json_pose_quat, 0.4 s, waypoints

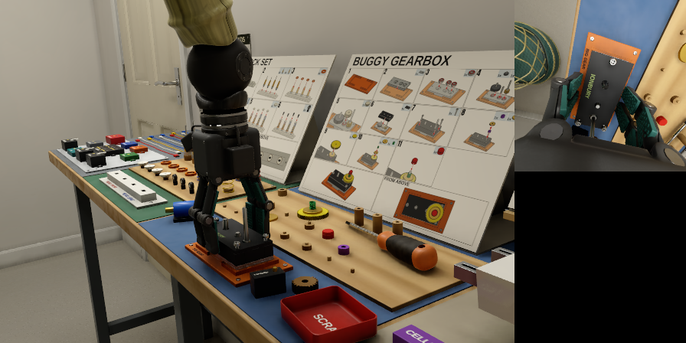R 710 -65 35, 1 1 -100, 94 -33 0, 68. Camera 213 -556 291, 73 64 -24, 65 -76 -6
{"arm": {"position": [0.710, -0.065, 0.035], "rotation": [0.000, -0.816, -0.578, -0.004], "gripper": 0.068}}

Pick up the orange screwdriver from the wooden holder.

{"arm": {"position": [0.713, -0.071, 0.106], "rotation": [0.000, -0.821, -0.571, -0.005]}}
